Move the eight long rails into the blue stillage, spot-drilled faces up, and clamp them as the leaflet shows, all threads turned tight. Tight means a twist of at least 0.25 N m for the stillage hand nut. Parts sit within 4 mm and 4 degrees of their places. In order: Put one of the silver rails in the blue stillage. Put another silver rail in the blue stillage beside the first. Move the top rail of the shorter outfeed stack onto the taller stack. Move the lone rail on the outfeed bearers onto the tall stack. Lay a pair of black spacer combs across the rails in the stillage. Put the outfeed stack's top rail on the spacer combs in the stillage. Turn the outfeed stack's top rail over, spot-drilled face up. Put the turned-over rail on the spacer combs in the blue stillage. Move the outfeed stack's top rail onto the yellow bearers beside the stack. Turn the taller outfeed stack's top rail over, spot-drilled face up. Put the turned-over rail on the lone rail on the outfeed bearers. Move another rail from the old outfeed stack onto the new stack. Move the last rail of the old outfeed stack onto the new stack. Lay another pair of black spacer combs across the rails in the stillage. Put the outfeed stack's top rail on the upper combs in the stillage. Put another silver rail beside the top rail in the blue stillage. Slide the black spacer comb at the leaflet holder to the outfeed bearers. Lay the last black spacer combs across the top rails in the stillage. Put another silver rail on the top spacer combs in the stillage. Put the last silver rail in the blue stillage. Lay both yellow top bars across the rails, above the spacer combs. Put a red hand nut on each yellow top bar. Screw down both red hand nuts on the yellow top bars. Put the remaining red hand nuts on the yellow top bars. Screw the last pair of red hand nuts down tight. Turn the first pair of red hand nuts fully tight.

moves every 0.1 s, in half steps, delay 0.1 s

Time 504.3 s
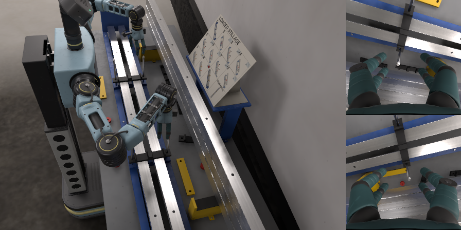C547 R518734450500600500503500600067t519458631i519542631m481542631r481458631e474692389 L472733600499600500441500581068t519542631i519458631m481458631r481542631e402686628

R601444503499574498500e564492549 L586446553501426498500e567464494
R599450503499574498500 L584452553501426498500e570470491
R599458503499576498500 L584460555501426498500e569466487
R601468505499576498500 L584470555501426498500e572474484
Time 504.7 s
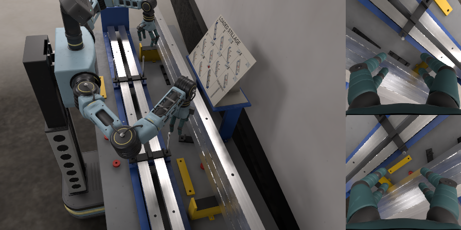C547 R534725451499600500544500590067t519458631i519542631m481542631r481458631e484690397 L486725609499600499413500549068t519542631i519458631m481458631r481542631e413681627

R601478505499576498500 L586480555502426499500
R601486505499576498500 L586486555504426499500
R601492503499576496500 L586492555504426499500
R599496503499574496500 L584496553503426497500
